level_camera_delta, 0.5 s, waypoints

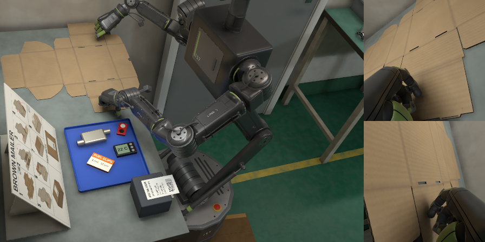R -142 1313 1668, -42 89 17, -53 -8 -85, 26, tips 16 19 106, 17 76 107, 6 44 74, -10 40 66, -22 39 60. L -44 1314 1209, -6 100 7, 64 9 -76, 26, tips 16 -18 106, 16 -76 108, 6 -43 74, -10 -40 66, -21 -39 60. Base. Camera 2112, 14 73 66, 98 -19 0

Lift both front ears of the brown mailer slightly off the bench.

R504503489499500500501t501500500i499499501m500500499r500500500l500501499 L496501511500500500499t500499500i500500500m500500501r500500500l501500501 B500500500
